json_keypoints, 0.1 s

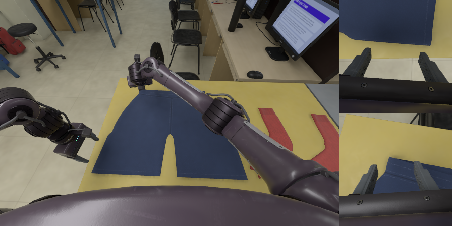R 667 154 233, 58 14 -80, 23 -97 0, 62. L 314 324 210, -2 -13 -99, -99 14 0, 82. Base. Head 0 55. Camera 127 3 739, 57 0 -82, 0 -100 0
{"right": {"points": [596.8, 136.7, 329.5, 657.1, 193.4, 233.5, 676.1, 113.9, 233.2]}, "left": {"points": [315.8, 339.7, 329.3, 263.2, 330.6, 210.3, 364.2, 316.6, 210.4]}, "base": [0.0, 0.0, 0.000], "head": [-0.001, 0.961]}

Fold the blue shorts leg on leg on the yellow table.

{"right": {"points": [596.8, 136.8, 329.4, 657.1, 193.5, 233.5, 676.1, 114.0, 233.2]}, "left": {"points": [311.6, 336.2, 326.3, 258.1, 335.3, 207.4, 355.7, 305.7, 207.5]}, "base": [-0.2, 0.0, 0.000]}
